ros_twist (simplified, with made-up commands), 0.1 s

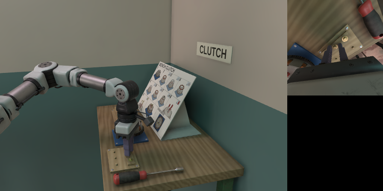R 677 -88 35, -1 0 -100, -78 -63 1, 22. Base. Camera 345 -682 464, 53 79 -31, 82 -57 -2

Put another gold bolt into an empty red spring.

twist: {linear: {x: -0.010, y: 0.005, z: 0.002}, angular: {x: 0.03, y: -0.12, z: 0.01}}
gripper: {position: 0.000}
cmd_vel: {linear: {x: 0.000, y: 0.000}, angular: {z: 0.00}}
